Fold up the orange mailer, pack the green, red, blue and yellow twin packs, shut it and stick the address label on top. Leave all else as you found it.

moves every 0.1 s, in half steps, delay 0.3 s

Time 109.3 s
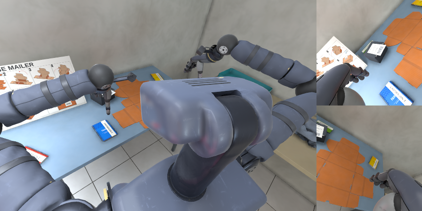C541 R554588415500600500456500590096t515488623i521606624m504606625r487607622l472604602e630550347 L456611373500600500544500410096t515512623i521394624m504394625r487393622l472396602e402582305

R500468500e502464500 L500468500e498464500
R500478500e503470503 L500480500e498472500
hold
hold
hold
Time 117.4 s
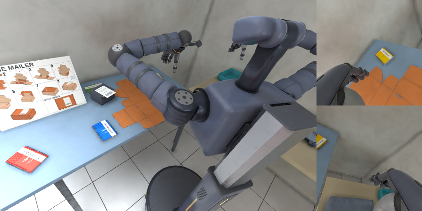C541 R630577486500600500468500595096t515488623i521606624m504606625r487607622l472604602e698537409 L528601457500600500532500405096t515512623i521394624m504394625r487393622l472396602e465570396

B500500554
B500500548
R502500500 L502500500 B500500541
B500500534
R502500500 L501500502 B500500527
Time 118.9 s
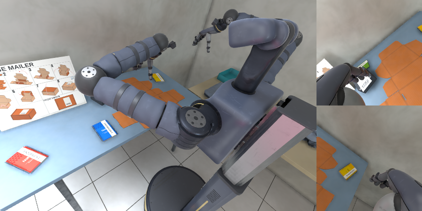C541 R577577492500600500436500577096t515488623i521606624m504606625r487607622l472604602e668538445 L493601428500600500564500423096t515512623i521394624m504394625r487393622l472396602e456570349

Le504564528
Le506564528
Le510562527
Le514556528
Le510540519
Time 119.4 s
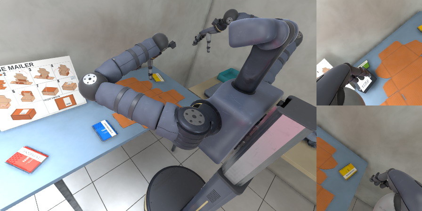C541 R577577492500600500436500577096t515488623i521606624m504606625r487607622l472604602e668538445 L493601428500600500564500423096t515512623i521394624m504394625r487393622l472396602e456579353

hold
hold
hold
R502500500
R507504504
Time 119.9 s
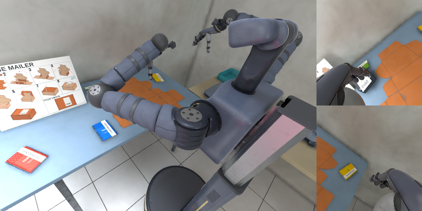C541 R577577492500600500436500577096t515488623i521606624m504606625r487607622l472604602e668538445 L493601428500600500564500423096t515512623i521394624m504394625r487393622l472396602e458591358

R517512506
R528520511498500500500
R539530516498498500500
R545542517496496499500
R548554515494494499500
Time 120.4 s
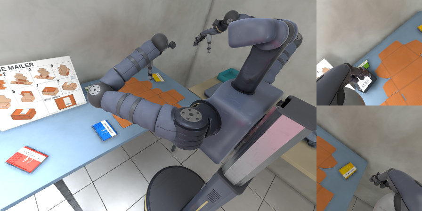C541 R580579493500600500436500577096t515488623i521606624m504606625r487607622l472604602e669540445 L492601428500600500564500423096t515512623i521394624m504394625r487393622l472396602e458591358

R543566510494490501500e537580509
R534578504494486501500
R519586496494482501500
R503590488494478501500
R482592479494472499500
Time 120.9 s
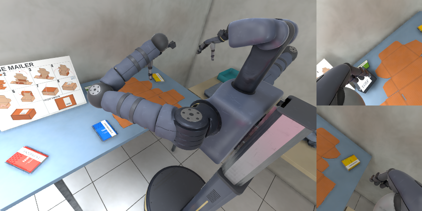C541 R591593497500600495431503573096t515488623i521606624m504606625r487607622l472604602e679557447 L493601428500600500564500423096t515512623i521394624m504394625r487393622l472396602e458591358

R464590471494466499500e483598527
R450582461498462501500e466612529
R433570453501460504500e454606530
R428562450501460502500e444590530
R422546447503458503500e440578529
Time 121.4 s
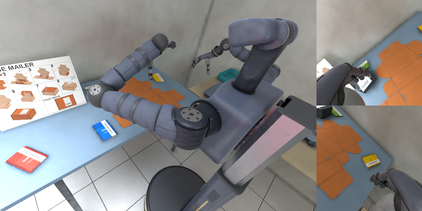C541 R588618491501599490415507552096t515488623i521606624m504606625r487607622l472604602e680585453 L493601428500600500564500423096t515512623i521394624m504394625r487393622l472396602e458591358

R422534447507460504500e436564526
R430524448509464504500
R439516453507468504500
R450510459505474503500
R462506468505480503500
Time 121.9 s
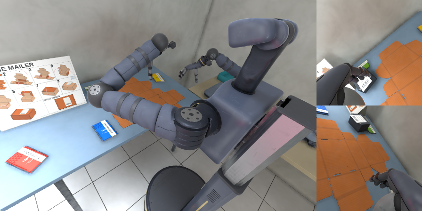C541 R567631477502600495401503517096t515488623i521606624m504606625r487607622l472604602e665609461 L492601428500600500564500423096t515512623i521394624m504394625r487393622l472396602e458591358

R478504480503488503500
R492502492
R499500498
R500500500500500500500
hold
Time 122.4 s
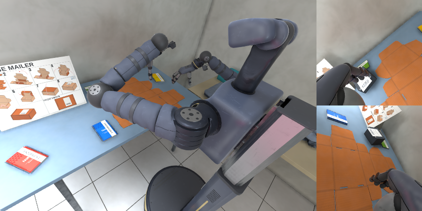C541 R557634469500600500400500497096t515488623i521606624m504606625r487607622l472604602e653617464 L492601428500600500564500423096t515512623i521394624m504394625r487393622l472396602e458591358

hold
Rm500498500
Ri498500500m500481499r500489501l500498501
Ri496500500m500456485r500458494l502476507
Ri495500500m502446462r502437467l506446496
Rm502460457r503451448l507440468
Ri498500500m502483470l505463455
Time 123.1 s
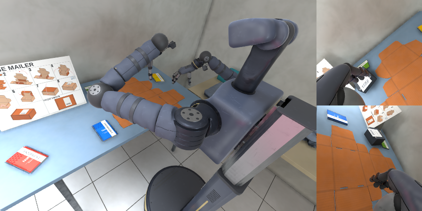C541 R557634469500600500400500497096t515488623i520606624m504593625r487599622l472602604e653618464 L493601428500600500564500423096t515512623i521394624m504394625r487393622l472396602e458591358

Rl501490466
Rm500499494l500500486
Rt500501500i500499500m500500495r500500495l500501494
R493508488500504500500t500509501i500491501 L500508502500508500500
R480522471501512502500t500514501i500488501 L499522506500522500500e488500472
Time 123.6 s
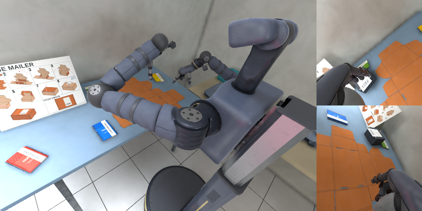C541 R557634469500600500400500497071t515488623i515605624m506543578r490540571l478538564e653618464 L493601428500600500564500423096t515512623i521394624m504394625r487393622l472396602e458591358

R464542454501522504500t500514499i500485495 L498540510500536500500e485508459
R450558441501528506500t500512493i500486489 L497554512502548500500e486530454
R442568435501530504500t500513485i500487483 L499566514500556498500e490544455
R440568432501532502500t501510485i501489488 L503572513499558498500e497554462
R443564429501532502500t501511489i501495494 L507572512498558500500e503554472
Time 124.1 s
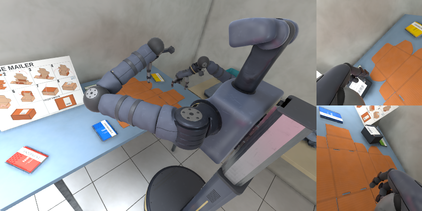C541 R551640462498600500400498509047t515503623i515588622m506543574r490540566l479539560e651621463 L492607430500600500547500412096t515512623i521394624m504394625r487393622l472396602e456592354

R446560423501532502500t500504495i500497499 L514576510496558499500
R452552417503534503500t500503498i500497500 L517578506496558499500
R458544408503536503500i500498500 L517580506498558500500
R468536402505540505500t501506499i501495498m500500498r500501498l500500498 L515582506500558500500
R477530400508546508500t500501500i500498499m500501500r500501500l500500499 L515582506502558500500
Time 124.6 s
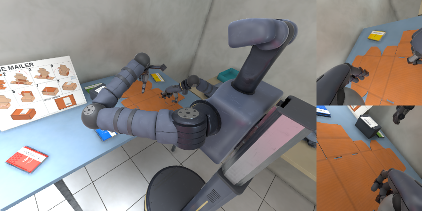C541 R536658442496600502408495538025t516519606i516575608m506543574r490540566l479539560e634641455 L495627433500600497494497400096t515512623i521394624m504394625r487393622l472396602e456605345

R488524421510542511500t500505499i501494498m500500498r500500498l500500498 L511582505504558499500
R499522454512536511500t500499501i500500501m500500501r500500501l501500501 L505582503507558497500
R505526481508524508500i499503502 L503582503505544497500
R506530491m500500502l500500501 L503576503502522499500
R505522495t500499500i500502500 L500562500
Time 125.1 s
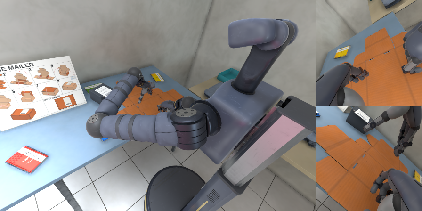C541 R529667418490599510429486569018t516523606i517569606m506544572r490540565l478539558e616658433 L498649434499600498443498418096t515512623i521394624m504394625r487393622l472396602e459615343

R502510499 L500546498
R500502500 L500526498
L500510500
hold
hold
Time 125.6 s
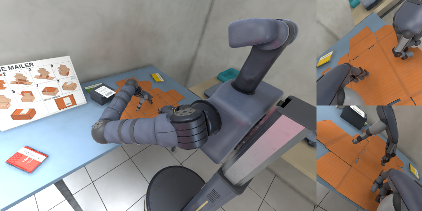C541 R530672416489598513435483574022t517521606i517572607m506544574r490540566l478539559e617661427 L499666435500600500431500428096t515512623i521394624m504394625r487393622l472396602e463623342

L500502500
R500502500 L498516500
R498506500 L498530500
L498530500
L498524500
L500520500
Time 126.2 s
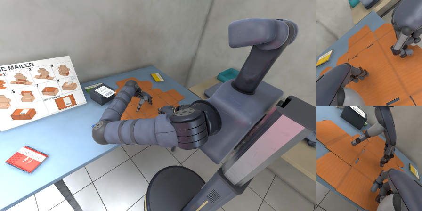C541 R530672416489598513435483574022t517521606i517572607m506544574r490540566l478539559e618661427 L498668435500600500431500427096t515512623i521394624m504394625r487393622l472396602e463624342

L500526498
L500534498
R499502504500500500500 L499540498
Lm499498502
Lt500497501m499497502
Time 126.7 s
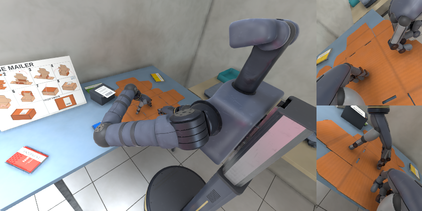C541 R530672416489598513435483574022t517521606i517572607m506544574r490540566l478539559e618661427 L498673435501600502431502427096t515513623i521394624m504395624r487393622l472396602e464626341

L497540495m499496502
Lt500496501
Lm498495503
Lt500495502
R494502507 Lm498494502
R494502509 Lt500494502m498494502
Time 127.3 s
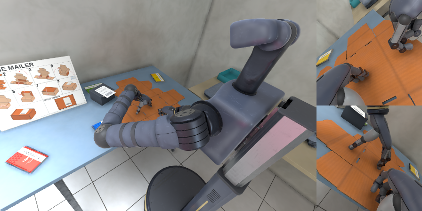C541 R530673416488598514435482573022t517521606i517572607m506544574r490540566l478539559e618661427 L499673435501600504431504427096t515515622i521394624m505396624r487393622l472396602e465627341

hold
hold
R496504507 Lm497493501
R496514509 Lt501494502m497493500
R493524511
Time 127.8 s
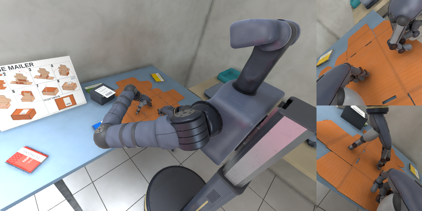C541 R530673416488598514435482573022t517521606i517572607m506544574r490540566l478539559e618661427 L498673435501600504431504427096t515513623i521394624m505395626r487393622l472396602e464627341

R493528511e507498504
R493528511e507496506 Lm497493500
R491520512 Lm497493500
R490510514
R488508518i499502503 L500542498m497492500
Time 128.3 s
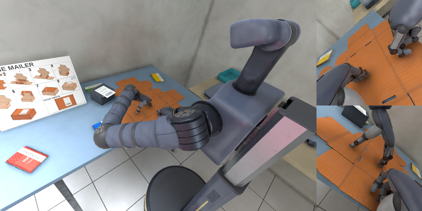C541 R529676417489598514435482573022t517521606i517572607m506544574r490540566l478539559e619661428 L498673435501600504431504428096t515513623i521394624m504395626r487393622l472396602e464627341

R485506519i499504503
R488496516i499505504 L502542499
R490486516 L502542499
R490480516i499504502
R488478516t500503499i500500499 L503542497t503495502
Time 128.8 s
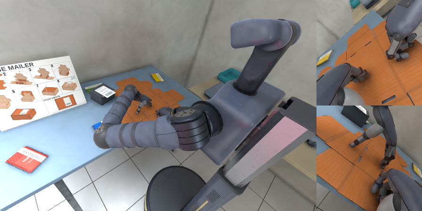C541 R527678419488598514434482573022t517520607i517570606m506544574r490540566l478539559e619660429 L498673435501600504431504428096t514512623i521394624m504394626r487393622l472396602e464627341

R486476517t500504498i500498499 Lm500494500
R485474519 Lt504495502
R485474521t500507497 L503540497t505495502
R482476523 Lm502495500
R482478524t501508497 Lt506496502m502496500
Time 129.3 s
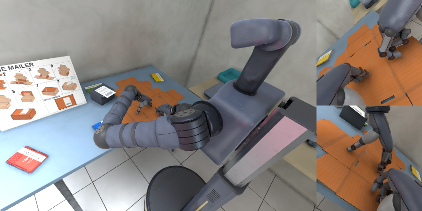C541 R526673420489598513434482573027t516517608i516574608m506544574r490540566l478539559e616659430 L499673435501600504431504427096t513512623i521394624m502392625r487393622l472396602e464627340

R479480526t501509497e478492515 Lm503496500
R479484526t501509497 Lt507496501m503497500
R477486529t502509497 Lm504497501
R476490531 Lt508496502m504498501
R481496528 Lt508496502m504498501
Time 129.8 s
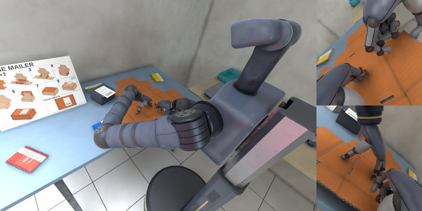C541 R524665422488598513434483573025t516518606i516573608m506544574r490540566l478539559e611658431 L498673435500600504432503427096t513511623i521394624m501391625r487393622l472396602e464627340

R505502512t502505500 L501540496t509496502m505499501
R536506494 L501540496
R561520496t500502501 L501540496
R571536511t499501501e590498511 L501536494m502499502
R573548523t499496502e605488517 L501512494m501500502
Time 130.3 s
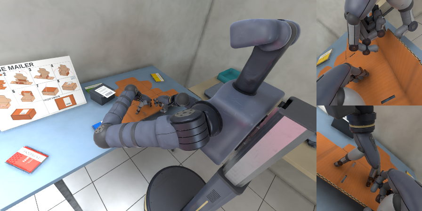C541 R522661425488598513434482573019t518524604i516573608m506544574r490540566l478539559e608657433 L498673435500600504432503427096t515512623i521394624m504392624r487393622l472396602e464627341

R565550528t499495501e603482514 L499488498t504496501
R539532518e564486509 L484478508
R513510505t499498500 L462476522t498501500m499502500
L448486527t495504499m498502499
R498502500 L445498526t495504499
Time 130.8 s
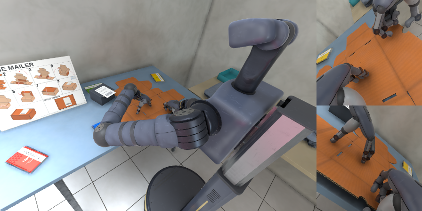C541 R540671428489598513435483574020t517523606i516573608m506544574r490540566l478539559e631656436 L498672435500600501431501427096t520509624i521394624m506391626r487393622l472396602e464626342

L465510518
L490518508
L502522500t499500500
L502522499e500502498
L500522500
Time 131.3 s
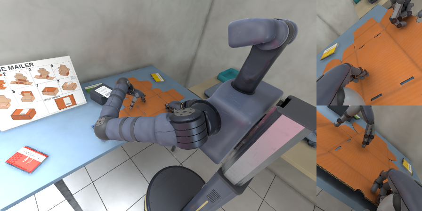C541 R542672429489598513435483574021t516522606i516573608m506544574r490540566l478539559e634655436 L486669441500600500431500428096t516512623i521394624m504394625r487393622l472396602e464623347

L498526500
L500532498
L500538498m498499501
L499538498m498499502
Lm498498502
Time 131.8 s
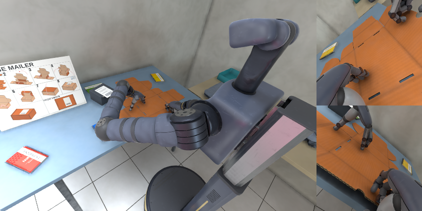C541 R542672429489598513435482573021t516522606i516573608m506544574r490540566l478539559e634655436 L487673441501600502431502427096t515513623i521394624m505394624r487393622l472396602e464624347

Lt500497501
Lm497497502
Lt500496501m497496503
hold
Lt500495501m496496502
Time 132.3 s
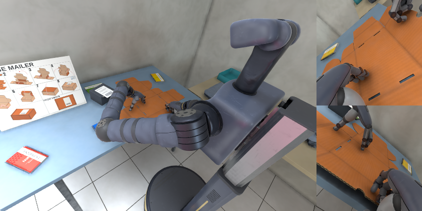C541 R542672428488598514435482573021t516522606i516573608m506544574r490540566l478539559e634655436 L487673442501600504431503428096t515514622i521394624m505395624r487393622l472396602e465624347

R497504505
Lt500495502m496496501
Lm496495501
hold
Ri500500499 Lt500495501
R496512509 Lm495495501
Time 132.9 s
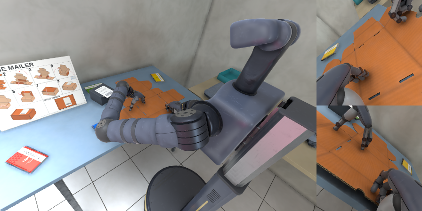C541 R542672428488598514435482573021t516522606i516573608m506544574r490540566l478539559e634655436 L487673441501600504431504428096t515514622i521394624m505395625r487393622l472396602e465625346

R493526513 Lt500494502
R490528518500498500500 Lt500494502m495494501
R482520524i500500501
R479506526
R482496523
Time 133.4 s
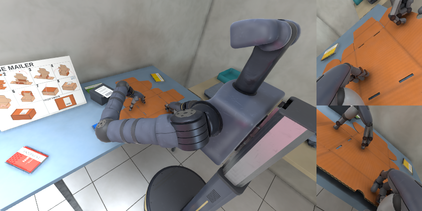C541 R542674429488598514435482573021t516522606i517572607m506544574r490540566l478539559e635655436 L487673441501600504431504428096t515513622i521394624m504395625r487393622l472396602e465624346

R485482519 Lt501494501m495494500
R490464514
R488456516 Lm495493500
R477460525e464492520
R469466534e461488524 Lt500493502m497498501
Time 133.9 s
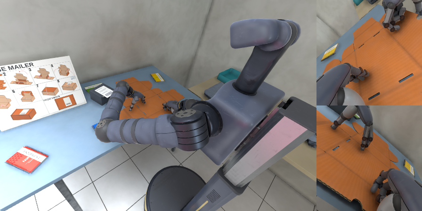C541 R538674433488598514434482573022t516521606i517572608m506544574r490540566l478539559e633654438 L487672441502600504431504428096t515513623i521394624m504394626r487393622l472396602e465625346

R466470537e464488522 Lm498500501
R466474539 Lt500494501m499501501
R463482543 Lt500495501m499502501
R460490546t501501500 Lm499503501
R460496546 Lm499504502
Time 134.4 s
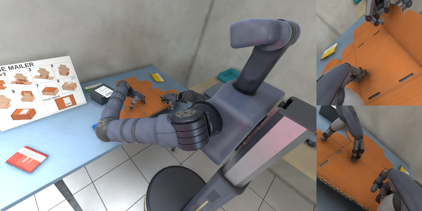C541 R533663439488598514434482573022t516520607i517572608m506544574r490540566l478539559e624652443 L487673441501600503431503428096t515513622i521394624m502389625r487393622l472396602e465624347

R460506546t501501499 Lm500505502
R463516545t501502499
R463524543 Lm500506502
R466532539t500503499 Lt499494501m500507503
R474532531 Lm500508503
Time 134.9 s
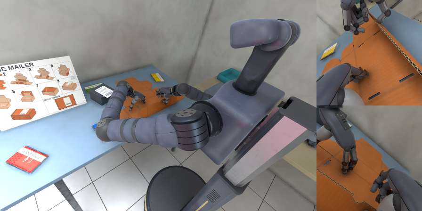C541 R524660449488598514434482573023t517520607i517572608m506544574r490540566l478539559e617650446 L487673441500600503431503428096t515513622i521394624m502389624r487393622l472396602e465624347

R486524517t499503499e499496504 Lm501509503
R491522512 Lm502510503
R493524511t501503500 Lm503511503
Lm503512503
R493522511 L499538496m504513503
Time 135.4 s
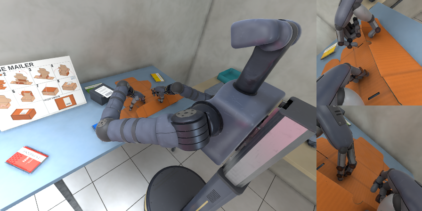C541 R517665456488598514434482573023t516520606i517572608m506544574r490540566l478539559e614649447 L487673441500600503432502427096t515513622i521394624m501389624r487393622l472396602e465624347

Rt502502501 Lm504514503
hold
Rt502502502 Lm505515504
Lm505516504
Rt503502502 Lm506517504
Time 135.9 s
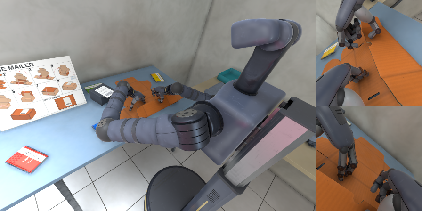C541 R517665456488598514434482573021t515521605i517572608m506544574r490540566l478539559e614649447 L487673442500600503432502427096t515513622i521394624m501389624r487393622l472396602e465624347

Lm505518503
R495520511 L501538496m505519503
Rt503502503 Lm505519503
Rt503502503 Lm506520503
hold
Lt499493502m505520503
hold
L497540493
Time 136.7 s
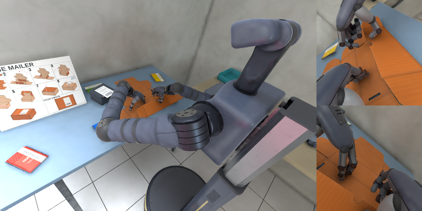C541 R517665457488598514434482573022t516521605i517572608m506544574r490540566l478539559e615649447 L487673442500600504432503426096t515514622i521394624m503391625r487393622l472396602e465624347

Rt503503504 Lm502514502
Lt500494501
Lm501509502
Rt503503503 Lm501507503
Lt500494501m500506503
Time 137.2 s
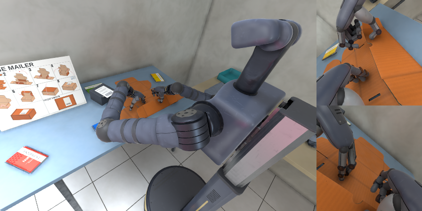C541 R517665457488598514434482573022t516520606i517572608m506544574r490540566l478539559e614649447 L487672442501600505432504427096t515514622i521394624m507400625r487393622l472396602e465625346

Rt503504503 Lm500505503
Lm500504503
Lm499503503
Rt503504502 Lm499502502
Lm498500502
Lm498499502
Lm498498502
Lm498497502
Lt501496501m498496501
Rt504504502 Lt502496501m497495501
L498542500m497494501
Lm497493501
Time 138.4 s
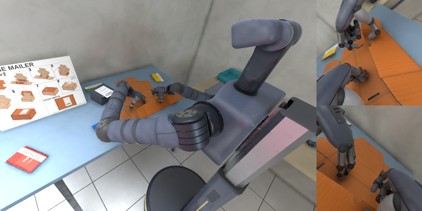C541 R517665457488598514434482573022t516521606i517572608m506544574r490540566l478539559e615649447 L487672441501600504431504428096t514511622i521394624m505399626r487393622l472396602e465624346

Lm497492501
Lt503496501m497491500
Lm497490500
Rt504505502 Lt503497501
Lm496489500
Lt504497501m496488499
Lm496488499
Lm497490499
hold
Lm499496500
Rt503505502 Lm500499501
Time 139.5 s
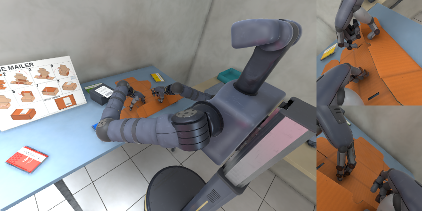C541 R517665457488598514434482573022t517521606i517572608m506544574r490540566l478539559e615649447 L487673441500600503431502428096t514511622i521394624m503390625r487393622l472396602e465624347

Lt504496501m500502501
Lm501504502
R492520506 L497538497t505496501m501506502
Lm502508502
Lm502510502
Lm502512503
Rt503504501 L497538495m502513503
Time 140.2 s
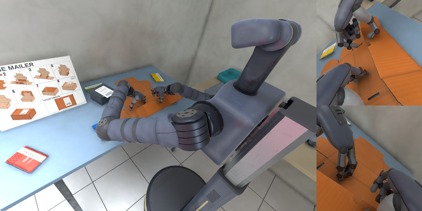C541 R517665457488598514434482573022t517521606i517572608m506544574r490540566l478539559e615649447 L487673442499600502431501428096t515511622i521394624m502385624r487393622l472396602e465624347

Lm503515504
Lm503516504
Lm503518504
Lm503519504
Lm503521504
Li499499500m503522503
R494518507 L497538493m503523503
R494516507t503502502i500502500 Lt503494502m503523503
R497510505t502502503 Lm502522503
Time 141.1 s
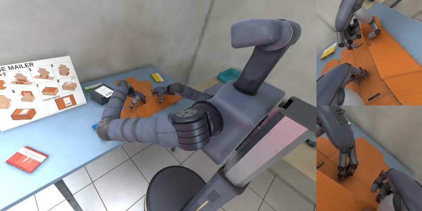C541 R517666457488598514434482573022t517521605i517572608m506544574r490540566l478539559e615649447 L487673442500600503431502427096t516513622i521394624m503387624r487393622l472396602e465624347

R500502500t502500503i500502500 Li500498499m502521503
R509486490 Lm502519503
R514474483t499497503i499504500 Lt502494502i501498500
R510480486t498495502 Lt501494501m501516503
R506492493 Lt500494501
R509492490t499494502i500502501 Lm500515503
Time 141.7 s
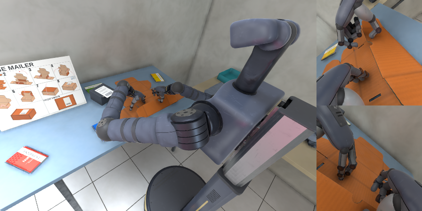C541 R518663456488598514434482573023t518521607i517575608m506544574r490540566l478539559e615649448 L487673443501600504431503427096t517514622i520397625m505396625r487393622l472396602e465624347

R514488485t499494503i499503503 Lt501494501m500515503
R509492490t498492505i499504506 Lt500495501
R500500498t498493505 Lm500515503
Lt500495501
R498502500t499497503i500502503 Lt499495501m501514503
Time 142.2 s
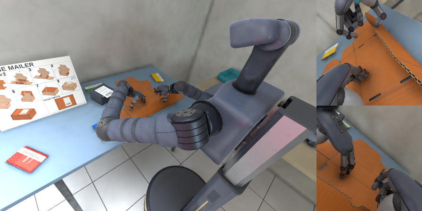C541 R522658451488598514434482573033t516513611i516580609m506544574r490540566l478539559e615649447 L487673442501600504431503427096t517513622i521394624m505395625r487393622l472396602e465624347

R506500491t499500502
R513498487t499500503i500504507 Lm500513503
R511498490t501501503
Rt502502502 Lt498495501m500512503
Rt502501501
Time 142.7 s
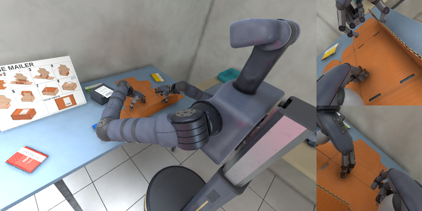C541 R523657450488598514434482573044t513505617i515584616m506544574r490540566l478539559e616649447 L487673442501600504431504427096t516513622i521394624m504395625r487393622l472396602e465624347

R497504503t501499503i500502502
R510504502500498500500t500498504 Lm501511503
R522506503502496500500t500498504i500503503
R532508512501492502500t503497502
R537508517501490504500t503496501i501504501e569484514 Lt498495501m500510503
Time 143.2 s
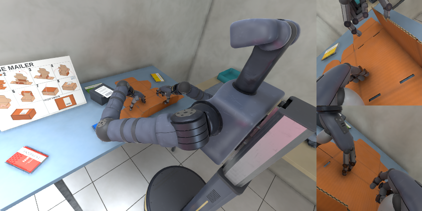C541 R525657448488598514434482573045t515506621i515588622m506544574r490540566l478539559e617649446 L487672442501600504431504427096t516513622i521394624m504395626r487393622l472396602e465624347

R535508519503490505500t500496500
R531508518503490503500t498497500i500503500
R532510520503490503500t498496500i500504500 Lt497495501m500509503
R535512525503490505500
R539514534505488505500
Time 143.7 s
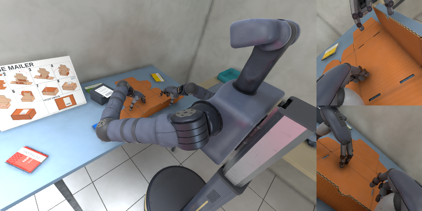C541 R534658450484598515430478567053t517500625i515594625m506544574r490540566l478539559e631647449 L487672442501600504432504427096t516513622i521394624m504395626r487393622l472396602e465624347

R540516540506484508500t500496500i500503500 Lm501508502
R530516540504486507500i500503500
R519514533503490505500t500496500i500504500
R512512526503494505500 Lm501507502
R509510523503496505500t500498499i500502499
